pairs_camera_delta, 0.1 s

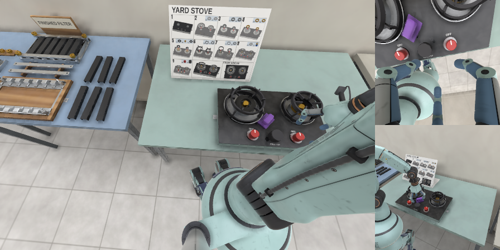R 448 19 497, 0 41 91, 70 65 -29, 77, tips 0 -46 146, 40 23 146, -40 24 146. Base. Head -17 66. Camera 664, 0 -41 -91

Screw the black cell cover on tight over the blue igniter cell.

done
